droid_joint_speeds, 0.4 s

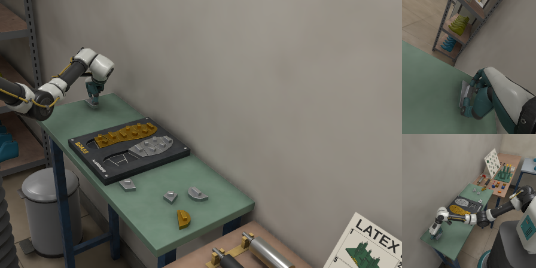R joints 43 0 64 31 -79 -48, 631 -143 26, 4 5 -100, 65 76 6, 18, tips 17 23 107, 17 68 108, 6 44 68, -10 41 60, -21 39 55. Torso joints 458. Base. Camera -711 -1100 829, 81 29 -50, 37 -93 7

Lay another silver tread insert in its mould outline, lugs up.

[-0.10, 0.00, 0.41, -0.16, -0.12, 0.40, 0.97, 0.000, 0.000, 0.000, 0.000, 0.000, 0.000, 0.000, 0.000, -0.007, 0.000, 0.002, -0.006, -0.001, 0.003, -0.005, 0.000, 0.000, 0.000, 0.000]
